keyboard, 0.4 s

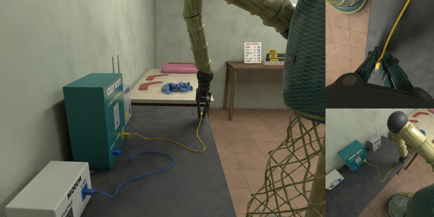R 221 461 1239, 0 99 15, -99 -2 14, 12. Base. Camera 502, 0 33 95, 100 0 0

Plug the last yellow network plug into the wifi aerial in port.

> a41 r39 s4 k8 q9 j9 x12
